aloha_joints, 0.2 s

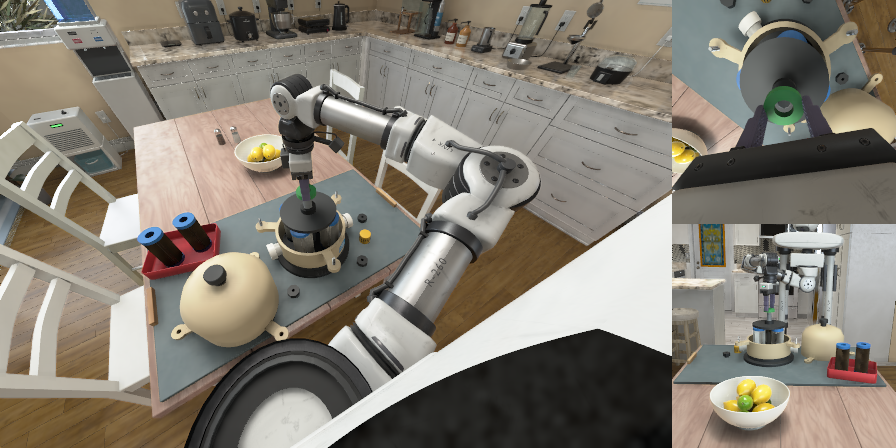R joints 76 107 -81 105 108 -94 -38, 684 -172 266, 0 -1 -100, -93 36 -1, 48. Torso joints 624. Base. Head -27 49. Camera 239 -35 652, 58 -30 -75, -45 -89 0
[1.323, 1.861, -1.414, 1.824, 1.882, -1.644, -0.671, 0.44, 0.624, 0.000, 0.000, 0.000, -0.471, 0.855]

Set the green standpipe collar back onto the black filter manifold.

[1.323, 1.850, -1.425, 1.833, 1.869, -1.636, -0.667, 0.39, 0.624, 0.000, 0.000, 0.000, -0.469, 0.855]
